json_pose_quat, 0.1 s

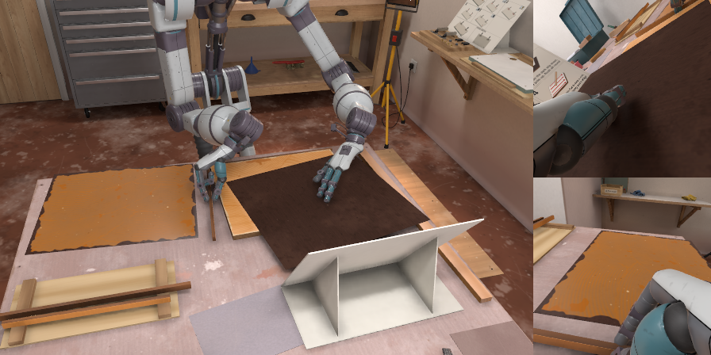R 540 -247 787, 40 -18 -90, -39 -92 1, 0, tips 22 45 153, 25 69 155, 9 56 78. L 630 182 743, 20 -8 -98, -55 82 -18, 34, tips 72 -128 91, 37 -176 122, 6 -188 127. Base. Camera 1664 -587 1678, -74 35 -57, 42 91 2
{"right": {"position": [0.540, -0.247, 0.787], "rotation": [0.048, 0.955, -0.194, 0.221], "gripper": 0.000, "thumb": [0.022, 0.045, 0.153], "index": [0.025, 0.069, 0.155], "middle": [0.009, 0.056, 0.078]}, "left": {"position": [0.630, 0.182, 0.743], "rotation": [0.083, -0.295, 0.949, -0.070], "gripper": 0.034, "thumb": [0.072, -0.128, 0.091], "index": [0.037, -0.176, 0.122], "middle": [0.006, -0.188, 0.127]}, "base": [0.000, 0.000, 0.000]}

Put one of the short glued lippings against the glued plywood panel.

{"right": {"rotation": [0.049, 0.955, -0.194, 0.220], "thumb": [0.023, 0.058, 0.149], "index": [0.026, 0.058, 0.151]}, "left": {"position": [0.629, 0.184, 0.735], "rotation": [0.075, -0.294, 0.952, -0.046], "gripper": 0.019, "thumb": [0.072, -0.128, 0.092], "index": [0.037, -0.175, 0.122], "middle": [0.007, -0.182, 0.133]}}
